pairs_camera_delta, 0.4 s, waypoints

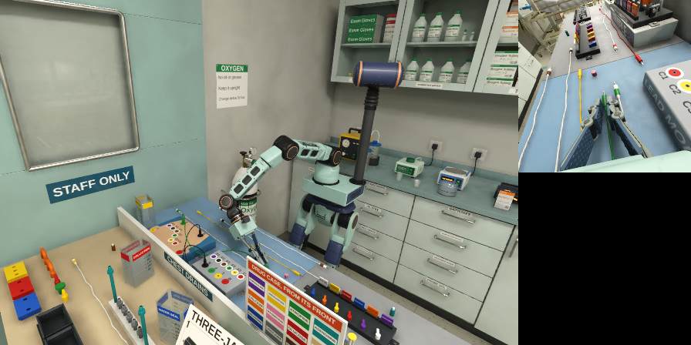R 12 357 1156, 53 81 -25, -69 23 -68, 10. Base. Camera 1621, 3 -93 -36

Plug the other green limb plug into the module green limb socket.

position x=-14 y=-56 z=-28 rotation rx=+1.4 ry=-12.9 rz=+9.7 grip=-9 | base forward=+0 left=+0 turn_left=+0.0
